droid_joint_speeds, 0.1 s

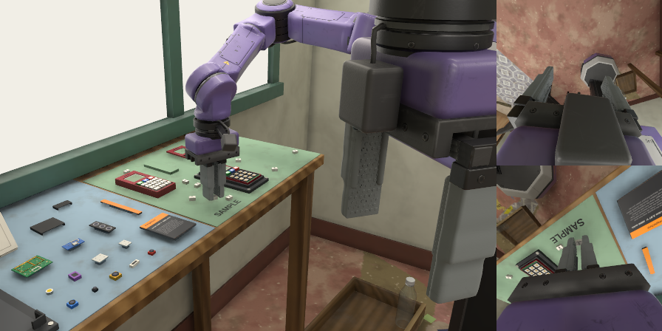R joints 104 57 63 113 65 87 -79, 459 -234 37, 0 0 -100, 95 31 0, 13. L joints 161 -14 -30 101 47 -82 -10, 463 362 275, 0 0 -100, 0 -100 0, 94. Torso joints 691. Base. Camera 640 590 432, -27 -89 -37, -96 29 1

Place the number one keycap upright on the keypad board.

[0.30, 0.70, -0.24, 0.39, -0.17, 0.15, -0.94, 0.89, 0.01, -0.01, 0.00, 0.00, 0.00, 0.00, 0.01, 0.00, -0.001, 0.000, 0.000, 0.00]
